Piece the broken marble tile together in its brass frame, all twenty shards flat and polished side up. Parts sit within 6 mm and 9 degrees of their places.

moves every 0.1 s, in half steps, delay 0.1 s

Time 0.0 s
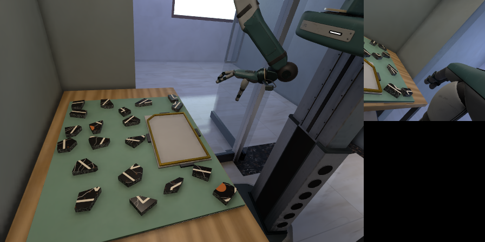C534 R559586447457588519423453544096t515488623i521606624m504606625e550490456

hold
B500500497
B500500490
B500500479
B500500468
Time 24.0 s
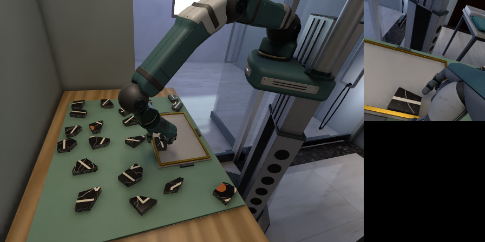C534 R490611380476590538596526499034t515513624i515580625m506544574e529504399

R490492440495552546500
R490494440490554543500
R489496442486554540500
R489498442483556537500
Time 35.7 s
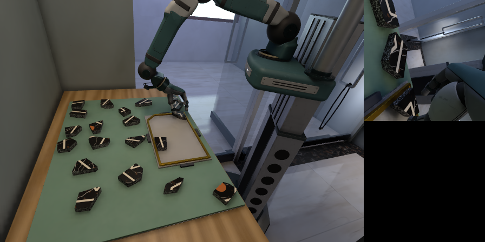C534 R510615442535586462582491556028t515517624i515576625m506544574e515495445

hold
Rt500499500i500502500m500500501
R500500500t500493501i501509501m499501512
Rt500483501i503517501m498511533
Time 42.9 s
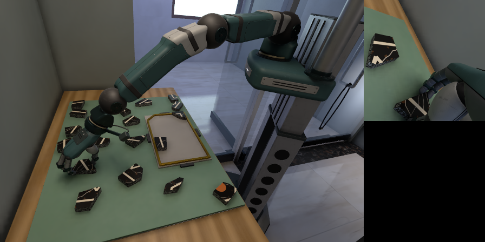C534 R432621354493599509420500439048t515514624i522576625m504578626e522524407

R497500503482528488500
R499500506482530490500
R499500506482528490500
R499500504483526492500
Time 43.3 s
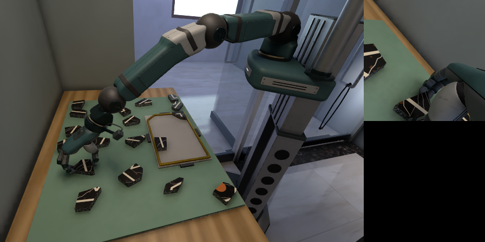C534 R432621354501600497410500456048t515514624i522576625m504578625e522524408

R499496504487522495500
R500474502493512496500
R503450505
R523442526
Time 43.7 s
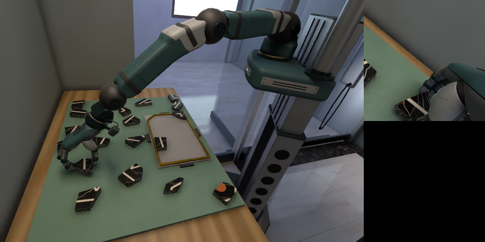C534 R432618355504599489405500467048t515514624i522576625m504578626e522520409

R546446550502500500500
R562460566504500499500
R571476574504500499500
R574486577506500499500
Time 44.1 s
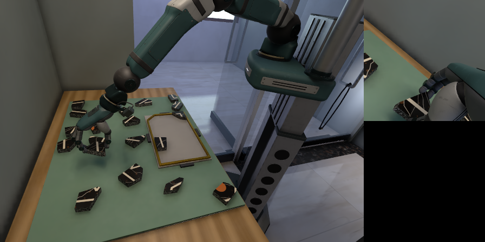C534 R442608366504599491405500468048t515514624i522576625m504578626e523498412

R576488578
R578492578507500498500t502511499
R578494578507500498500
R580496577
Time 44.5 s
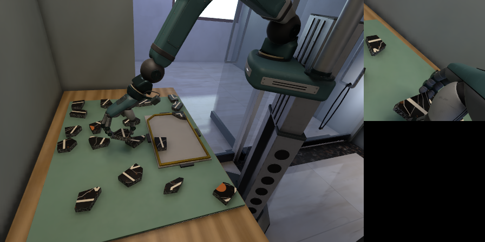C534 R460606385504600495405502468048t516514624i522576625m504578626e528479419

R580498577504502499500
R580500577505502497500
R581502575507502498500
R581504573
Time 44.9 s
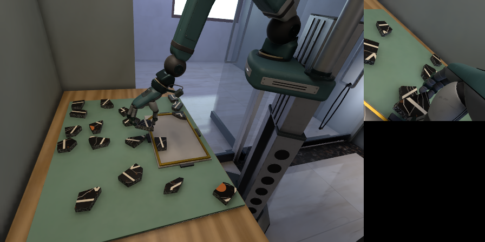C534 R478606401504600498405503470048t517514624i522576625m504578626e532470425

R582504571504502499500
R584508571505504497500t499510499i498495499
R584510569505504497500
R582514569505504497500
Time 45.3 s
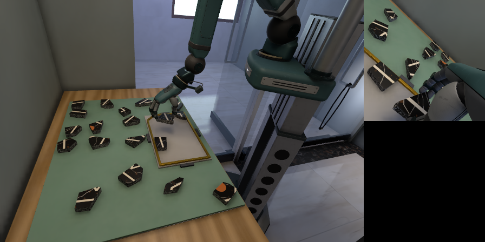C534 R496607416504600501404504473048t516514624i521576625m504578626e533466430

R579518564504506499500
R566524553504506499500
R548528540
R525518523502502499500
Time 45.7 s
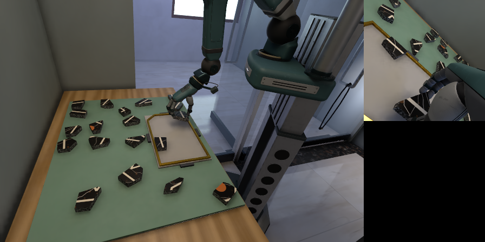C534 R509611426505600503403505476048t516514624i521576625m504578626e530468434

hold
hold
hold
R500506500501498502500
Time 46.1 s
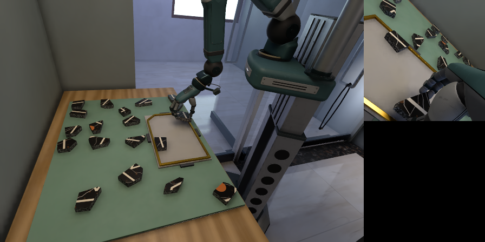C534 R512613428505600504403506477048t516514624i521576625m504578626e528471435

R500512500501496504500
R500514500501498504500
R500514500
R502514500
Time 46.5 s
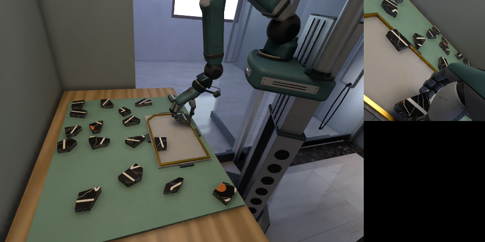C534 R512616428503600505403504475048t516514624i521576625m504578626e526474434

R500514500
R500514500
R502514500
R500508502
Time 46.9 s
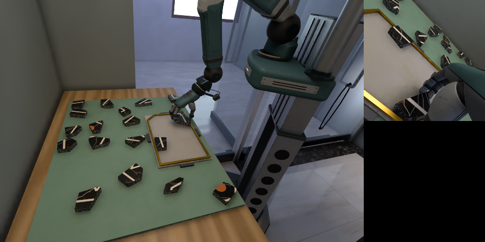C534 R512619428503600504403504475048t516514624i521576625m504578626e524477434

R500504502t499508499i500496499m501496499
Rt500503500i500499500m500499500
Rt500499500i500501500m500501500
Rt500497500i499503500m500503500
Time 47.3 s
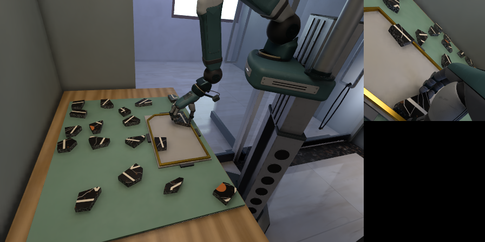C534 R512620428502600505403504475049t515514624i522577625m503578626e523479434

Rt500495500i499505500m500505500
Rt500495500i499507500m501506500
Rt500498500m501504500
Ri500503500m501501500
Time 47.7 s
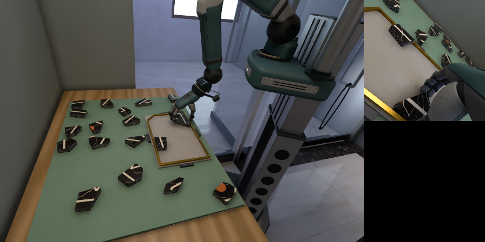C534 R512620428503600505403504475059t515509625i521583625m504584626e523479434

hold
Ri500499500m500499500
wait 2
R502488500
R502478500
R500474500
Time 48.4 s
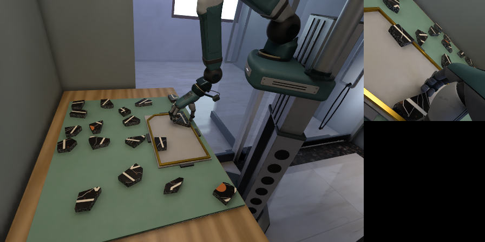C534 R512619428503600505403504475059t515509624i521584625m504584626e524478434

R500474500
R500484500
hold
hold
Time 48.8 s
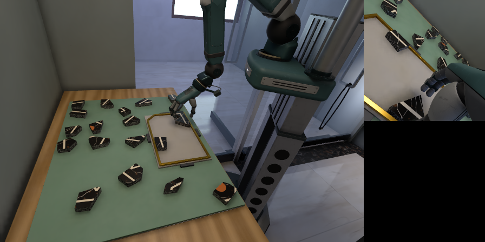C534 R512614428503600505403504475059t515509624i521584625m504584626e527473435

hold
Rt500498501i500504501m500495498
Rt500491501i498511501m500481489
Rt500484500i496516500m501463468
Rt500482498i495514498m502466460
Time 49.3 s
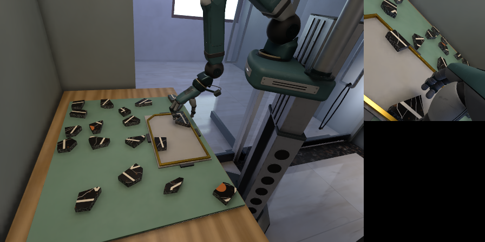C534 R512614428503600505403504475062t515504625i520591626m504571619e527473435

Rt500487497i496511497m502480462
Rt500493498
hold
Rm500500496
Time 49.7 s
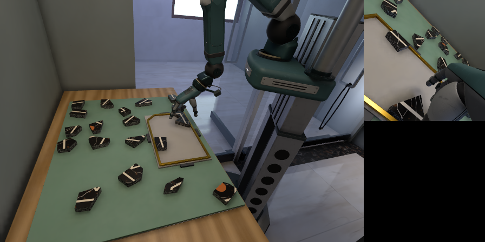C534 R512614428503600505403504475071t515488623i515605624m506544577e527473435

hold
R489490495
R470478487496502501500t500503501i500499501
R448474477494506501500t500507502i500491502
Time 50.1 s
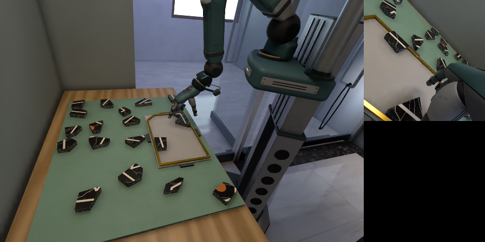C534 R509612427502600503403503476072t515488623i515605624m506544574e529470435

R425478468489510502500t500511503i500487503m500500498
R411484460487512501500t500505501i500494501m499500500
R405488457487512501500t500507501i500495501m500500499
R406492455485514501500t500499500i500501500m500500501
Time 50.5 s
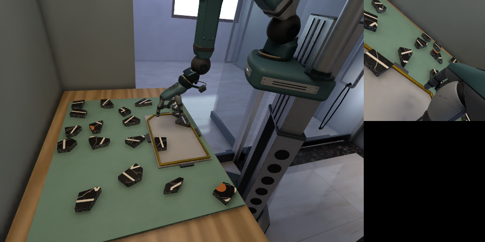C534 R493608420502600496402501482058t515496625i515595626m506544573e531468433

R404494454485514501500t500498499i500503499
R404498454485514501500i500504499
R406502455485512503500t500499499
R406504453485512503500
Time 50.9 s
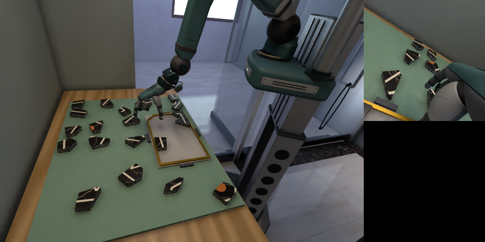C534 R473608410501599486400500493060t515495625i515598625m506544574e528472431

R406504453485512501500
R406508453485514501500
R408512453485514501500
R411518452485512503500
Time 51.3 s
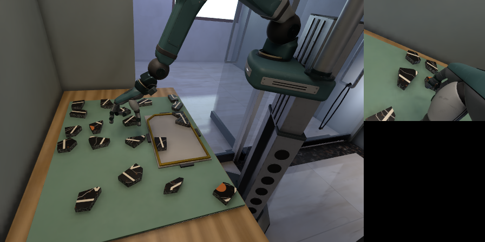C534 R452609399499597475400500503061t515495624i515598625m506544574e524481427

R413522452485512503500
R427530462487510501500
R447536473492508500500
R470530487
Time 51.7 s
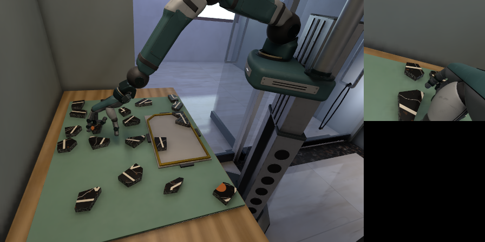C534 R434616388497594466401501511061t515495624i515598625m506544574e518499423

R491514496498502501500
R500504502
hold
hold
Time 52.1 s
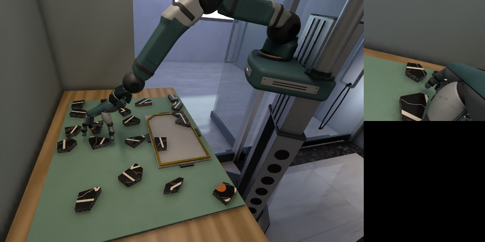C534 R433617388496594465401501512061t515495624i515598625m506544574e517501423

R500500500
R500500500
R500506500
R500512500
R500512500
